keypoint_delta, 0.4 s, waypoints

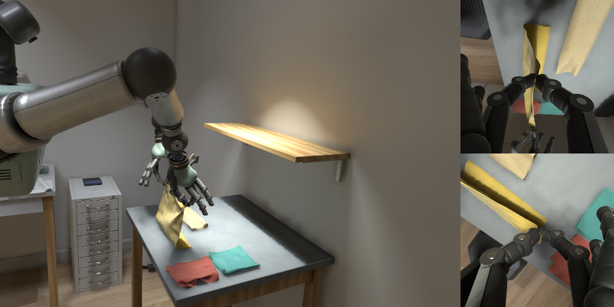R -116 398 1005, 13 93 34, 93 0 -37, 0, tips 0 -4 143, 23 78 145, 0 7 147, -23 78 145. L -222 397 1203, 13 96 -24, 88 0 47, 0, tips 0 5 145, 23 -87 141, 0 -6 148, -23 -78 145. Base. Camera 560, 2 22 98, 100 -7 0

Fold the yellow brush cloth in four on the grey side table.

R511459497498495514499495516t500522486i500501500m500462473r500501500 L508457508504499494504499494t500474485i500500500m500541470r500500500 B500500500
